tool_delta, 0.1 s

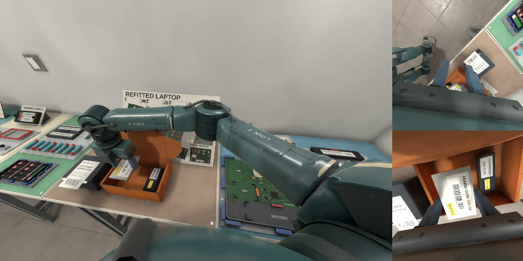R -261 408 284, 0 100 1, 99 0 -15, 66. L -464 232 141, 0 100 1, -36 -1 93, 34. Base. Head -20 40. Camera 521, 0 64 77, 100 0 0

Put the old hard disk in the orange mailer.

R501499507500500500490 L500500500 B500500500
